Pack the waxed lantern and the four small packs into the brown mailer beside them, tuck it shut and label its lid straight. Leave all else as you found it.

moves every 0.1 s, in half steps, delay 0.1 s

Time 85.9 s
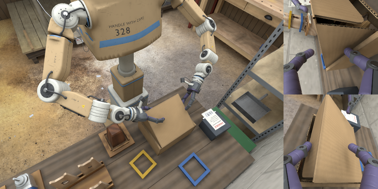C555 R528680346579554531553467422075t500453646i500544647e422633345 L566687361453546424490582556063t500536645i500457647e601637468

R502518496506500504500 Lt500518500
R502512496504500504500t500505501 Lt500519500
Rt500506501 Lt500520499
Rt500508500 Lt500521499
Rt500509500 Lt500522499
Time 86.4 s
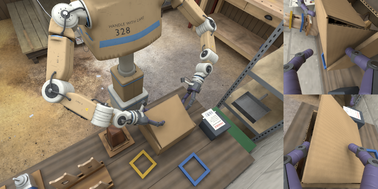C555 R528684345576555533554473420078t500450646i500544647e426634345 L566686361453545424490583555067t500539646i500455647e602637468

Rt500509500 Lt500523499
Rt500508500 Lt500524499
Rt500507500 Lt500525498
Lt500525498
Lt500526498
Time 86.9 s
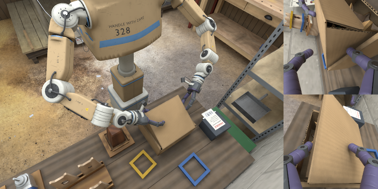C555 R528684345576555533554473420073t500455646i500544647e426634345 L566686361453545424490583555069t500541646i500455647e602637468

Lt500526497
Rt500504500 Lt500527497
R500502502494502496500 L495520512504500498500t500527497
R498508502489502493500 L495524516t500527497
R496510506489502491500t500503500 L495526516
R493510511491500493500
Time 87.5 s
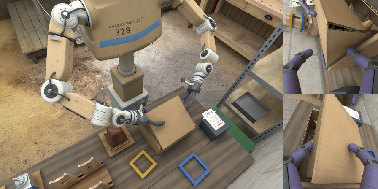C555 R528686345578554530553467421072t500456646i500545647e424635346 L566686361454545424490583555069t500541646i500455647e602637468

R491508515494500496500t500502499 Lt500529496
R489508515500500500500 L497522514t500530496
R491510513506500504500t500501500 L506508521t500531496
R495514510511500509500t500501500i500494500 L522488530t500532497
R495512512517500511500t500504500i500495500 L545482538498490496500t500530497
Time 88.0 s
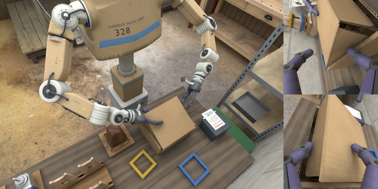C555 R526689348579554530552467421079t500455646i500550646e421637348 L567685362453546425491582556074t500546645i500455647e602637469

R493510513521500514500t500509499i500490500 L559478537489478493500t500507499e517492564
R491510515523500516500t500513499i500483500 L565486539485472493500t500482503
R491510517525500516500i500482499 L565494539483468491500t500478503
R491510515523500516500t500508499 L565500537481468490500t500484502
R491508511519500514500t500501500i500495500 L565502535481468490500
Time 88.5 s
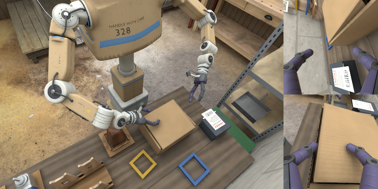C555 R525692351572557539555488417058t500465645i500540646e426636347 L582683371471542414486587547082t500553645i500455647e605635485

R493504509515500511500t500487501i500509501 L561502533483468491500
R493504507511500507500i500512501 L558502531485470491500
R496500506506500502500i500512500 L536500521489480493500
Ri500509500 L513500509
Ri500507500
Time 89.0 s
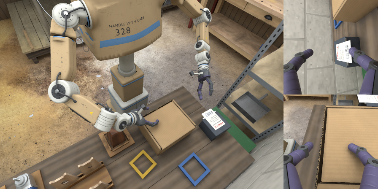C555 R523694353568557546555502416074t500455646i500545647e430636346 L598683379498531405483594531075t500546646i500455647e602638497

Ri500504500
hold
Ri500501500
L496496500
Ri500499500
L496496500
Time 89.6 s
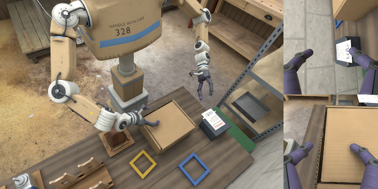C555 R523694353568557546555502417077t500455646i500549647e430636346 L598684379498530405483594530075t500546646i500455647e602639497

hold
Ri500498500
Ri500497500
R496492500500500502500t500489500i500509500 L498506500498500500500t500498500i500505500
R490474495t500485500i500516500 L502530494492500497500
R489458483498506502500i500513500 L505552490489500493500t500498500i500505500
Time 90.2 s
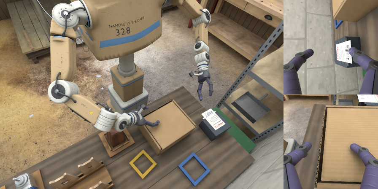C555 R523693352567558546555503416087t500449646i500552647e430635346 L598685378498529404483594529071t500545646i500457647e601639497

R493460467494516505500t500494500i500505500 L507564487487498491500t500496500i500505500
R498468454489526509500 L509568485485498491500t500495500i500505500
R500474450487528511500i500499500e483484493 L512560481485500491500t500495500i500505500
R502478450487530511500e491482489 L514548477485500491500t500495500i500505500
R502478446487530511500 L516532473487498493500t500495500i500505500
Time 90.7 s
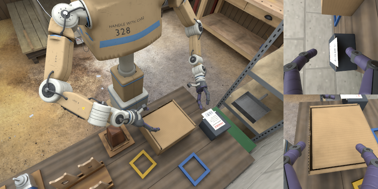C555 R522685341570566528538499408105t500439646i500561647e424632344 L601702373499516401491598516058t500539646i500464647e591651487

R502478446487530511500 L516520471489498493500t500495500i500505500
R502478448487530511500 L519510469491498493500t500495500i500505500
R504478450487530511500 L514506475492498495500t500495500i500505500
R504480452487530509500 Lt500495500i500505500
R503482460487526509500 Lt500495500i500505500
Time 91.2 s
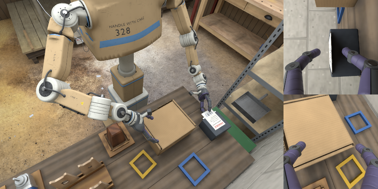C555 R523680325567574501512490401104t500439646i500560647e424628342 L605706366500506400496600506043t500531646i500472647e580656468

R501488482 Lt500495500i500505500
R500494498 Lt500495500i500505500
Lt500495500i500505500
Lt500495500i500505500
Lt500495500i500505500
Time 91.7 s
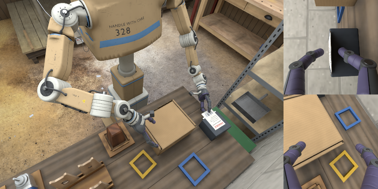C555 R524679321564576492504487401104t500439646i500560647e426627341 L605706366501506400496600506028t500523646i500479647e580656467

Lt500495500i500505500
Lt500495500i500505500
Lt500495500i500505500
Lt500495500i500505500
Lt500495500i500505500
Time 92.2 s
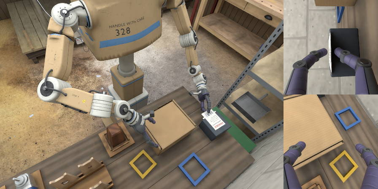C555 R524679321564576492504486401104t500439646i500560647e426627341 L605706366501506400496600506012t500515646i500486647e580656467

Lt500495500i500505500
Lt500495500i500505500
Lt500495500i500506500
Lt500499499i500502499
Lt500497498i500506497
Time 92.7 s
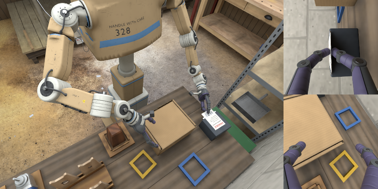C555 R524679321564576492504486401104t500439646i500560647e426627341 L605706366501506400496600506000t500508646i500492647e580656467

Lt500494497i500510495
Lt500493497i500513494
Li500512494
L500496506t500493497i500512494
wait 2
L502478506504500500500
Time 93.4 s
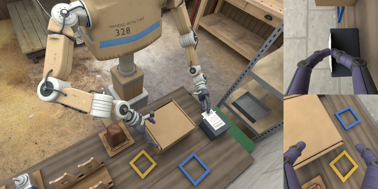C555 R524679321564576492504486401104t500439646i500560647e426627341 L605706366501506400496600506000t500506645i500494646e580656467

L502456506510500503500
L501432508513500507500e575460566
L497416510515502509500
L498406506517502511500
L496400502517502511500
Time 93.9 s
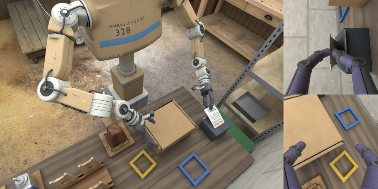C555 R524679321564576492504486401104t500439646i500560647e426627341 L606694367500515401491598515000t500506645i500494646e594648481

L494390498519502512500
L488392499521502512500
L465404505525500514500
L439424515525498516500
L426450520521496514500
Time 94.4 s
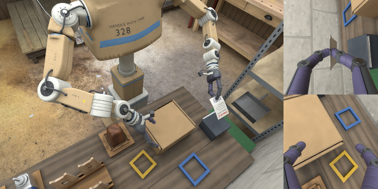C555 R524679321564576492504486401104t500439646i500560647e426627341 L602669367498534406480592534000t500506645i500494646e608632489

L420474520519496512500
L413490513515498509500e500500470
L407500504511498507500e493510457
L404508492508498505500
L407514482504498502500
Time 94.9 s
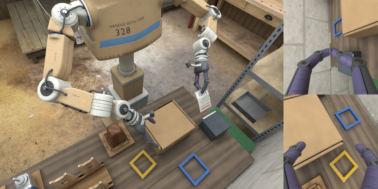C555 R524679321564576492504486401104t500439646i500560647e426627341 L581663371497548413470583547000t500506645i500494646e609629484

L412518473
L417520465498500500500
L423524462496500498500
L425526460494500496500e444544447
L429526458492498495500e442538445
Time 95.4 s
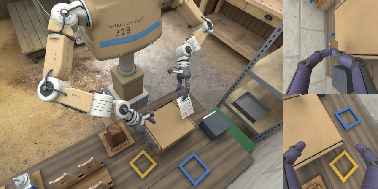C555 R524679321564576492504486401104t500439646i500560647e426627341 L559669363498549413469582547000t500506645i500494646e598642470

L433524456492498495500e442530447
L439522461492500495500
L446518467492500495500
L471510484
hold
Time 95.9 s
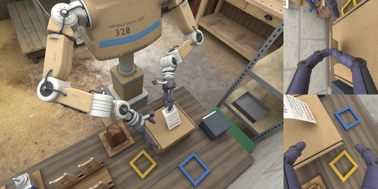C555 R524679321564576492504486401104t500439646i500560647e426627341 L541675352500544410472586543000t500506645i500494646e583650457

hold
L502496504
R504498502500502500500 L500498504
R524506500500508500500 L500512500
R546514498500512500500 L502526498498502500500
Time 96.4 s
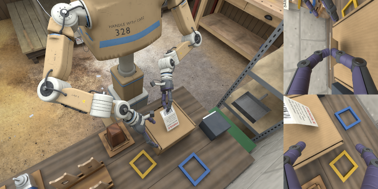C555 R524679321564576492503487401104t500439646i500560647e426627341 L540676351500544410473587542000t500506645i500494646e582650457

R563518495498516500500 L502530502498502502500
R567518495498518500500 L499526508500502502500
R562524503498516500500 L495524514
R551528510498510500500 L493524515502500500500
R537530515498506498500 L491522515
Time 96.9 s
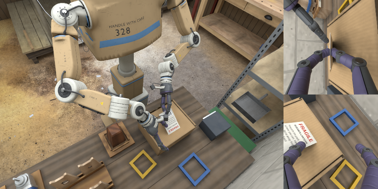C555 R539685319562576483490487401104t500439646i500560647e441630344 L540683351499543410472586542000t500506645i500494646e580652458

R527530518 L491520513e498502500
R515528513 L495520508e498500498
R503524506 L500514502
R500522504 L500506500
R498524504
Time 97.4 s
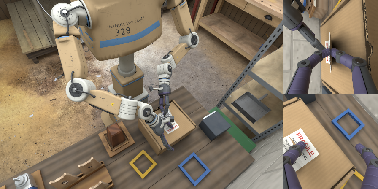C555 R546692322563575482488486402104t500439646i500560647e447634348 L539689353499544410472586543000t500506645i500494646e579653459

R498526504
R498524502
hold
hold
Rt500499501 L500498502500500502500t500495498i500509497
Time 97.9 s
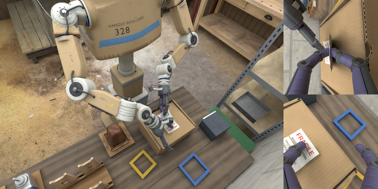C555 R546693322565575484488490401104t500440645i500560647e448634348 L539690353499544410472586543000t500506645i500494646e579653459

L500496502t500498499i500503499
L500494500502500500500t500501500i500499500
L500492500502500500500t500503500i500497500
L500490500t500505500i500495500
L500490502502500502500t500519501i500483500
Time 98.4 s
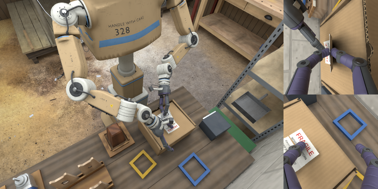C555 R546693322565575485488490401104t500439646i500560647e448634348 L539689353499545411472585543000t500507645i500492646e579653459

Rt500499502 L500490502t500522500
L498490504t500519499
L493490509t500511499
Rt500500501 L489492515
L488494519502502502500t500501500i500499500
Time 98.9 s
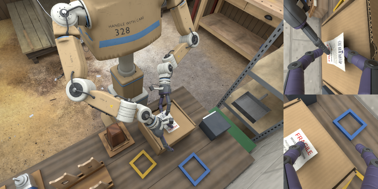C555 R546693321565575485488491401106t500438647i500560647e447634348 L539688353499546411471585544039t500531645i500476646e580653459

Rt500504501 L486496521t500499500
Rt500507501 L486496521t500497500
Rt500509501 L486496519t500496500
Rt500510502 L484496521t500496499
Rt500512502 L484494523t500496499
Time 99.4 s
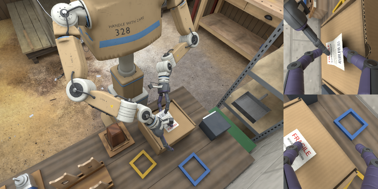C555 R546693322564575486489491401111t500433645i500560647e448634348 L538687355499546411471585544039t500531646i500475646e580653460

Rt500513503 L484494523
Rt500514503 L484494521t500497499
Rt500515503 L487496517t500497499
hold
Rt500512502
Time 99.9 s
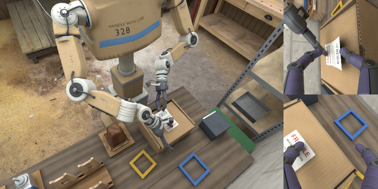C555 R546693322565575486489491401106t500438646i500560647e448634348 L535686359498546411471585545035t500526646i500475646e579654461

hold
Lt500500501
hold
hold
L502500498
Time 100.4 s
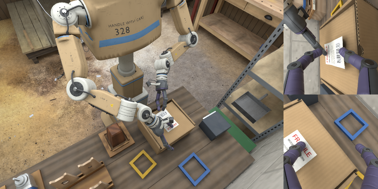C555 R546693323565575486488491401104t500439646i500560647e448634348 L535687359498546411470584545034t500525646i500475646e579654461

hold
hold
L500496504t500501500i500499500
R494512498 L498494524502502504500t500503500i500497500
R494504502 L496492546505506508500
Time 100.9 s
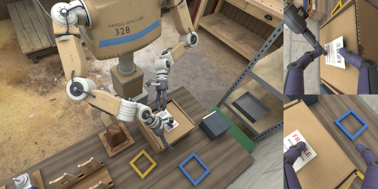C555 R546693323565575486488491401104t500439646i500560647e448634348 L535686359497546411470584545035t500526646i500475647e579654461

R487504513 L495494562507508511500e537492541
R478508524 L495500566505510510500e537490543
R469510532e472512500 L498522546503508508500e523494536
R467512537t500501500 L505542518e506500519
R469514538t500496500 L508536497
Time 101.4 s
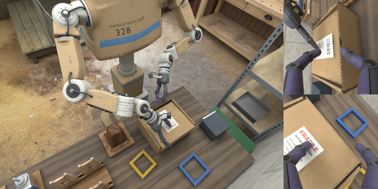C555 R543693327564575482487488402092t500452647i500560647e443636348 L535689372488550414467579551040t500528646i500472647e587653472

R471514538t500491500 L511520487
R473514538t500488499 L511506485
R473516540t500485499 L509500487502500500500
R470518542t500483498 L505498492
R473516540t500483498
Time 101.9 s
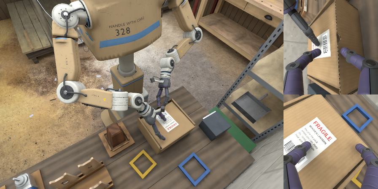C555 R537693336564575482486488402096t500448647i500560647e436639349 L538694369487551415466579552041t500529646i500472647e587653471

R482514527t500486498
R491510511t500489498
R502492498498496506500t500491498 Lt500499499
R513474491500496504500t500493498
R532464481510492497500t500500499
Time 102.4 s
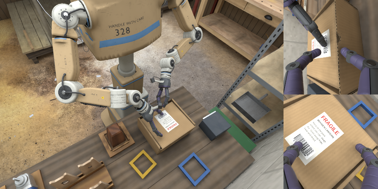C555 R535693339563576483488488401112t500432645i500560647e434640350 L538694369487551415466578552040t500529646i500472647e587652471

R542472477523488494500t500507502 Lt500499500
R546482476531486492500t500507502
R546488476531486491500t500505501
R544492478529486490500
R542496481529486490500t500501500e594438502
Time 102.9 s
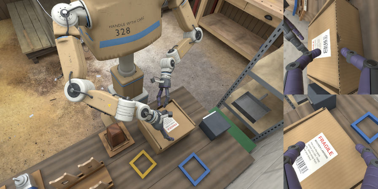C555 R547688333568573508499512401105t500439646i500560647e446633347 L538694369487551415466579552041t500529646i500472647e587652470

R529512488523490494500e597440512
R512536495514496497500e596458532
R500540502506498497500e575480538 Lt500498500
R489524509500500498500e515506513 Lt500498501
R482514521e465528491
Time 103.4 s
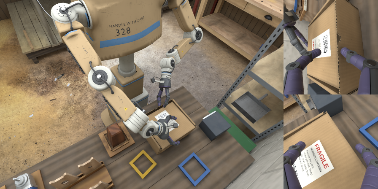C555 R553694331571567524508527404105t500439646i500560647e469622352 L538694369487551415466579552040t500529646i500472647e587652471

R480504524e447536486 Lt500498500
R480498520e459528491
Ri500498500
Ri500497500
hold
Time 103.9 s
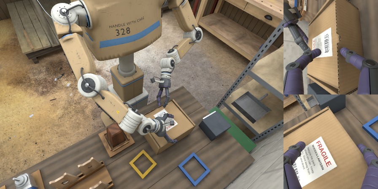C555 R550695335571567523507526404107t500439646i500562646e459629349 L538694369487551415466579552040t500528646i500472647e587652471

R494498505i500496501
hold
Ri500495501 Lt500499499
hold
R498484500504502498500i500494501 L495492510
R501458490510500497500 L486480523498500500500
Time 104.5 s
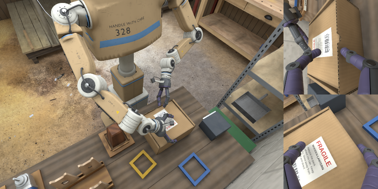C555 R550695334571567523507526404106t500439646i500562646e459629349 L538694369487551415466579552040t500529646i500472647e587652471

R493434483510500497500 L495468536
R471424486504502498500i500500501 L521458542t500501500
R442432495496504500500i500502500 L543452542
R420448501488508501500i500503499e389542487 L551448538e555454537
R405460502482512503500i500502499e386544499 L553448540e557446537
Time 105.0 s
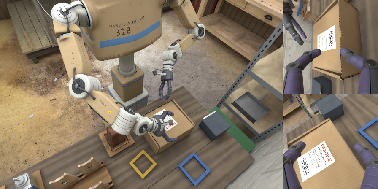C555 R545681331572565525506529405102t500439646i500558647e450626344 L542685377487550414466579551040t500528646i500472647e593649478

R403470506480512504500 L555450539e555440539
R403476510480512504500 L553454536e547440538
R401476510478514504500 L547458534e541442536
R407478510480512504500 L532470525
R415478509482510503500
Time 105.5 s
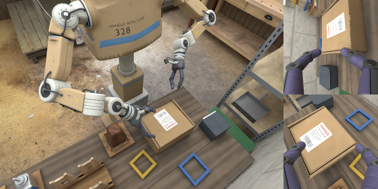C555 R520673331571570502493510401104t500439646i500560646e419634346 L556673387487550414466579551040t500529646i500472647e606634489

R439484507488508503500
R469494506
hold
L502498502
hold
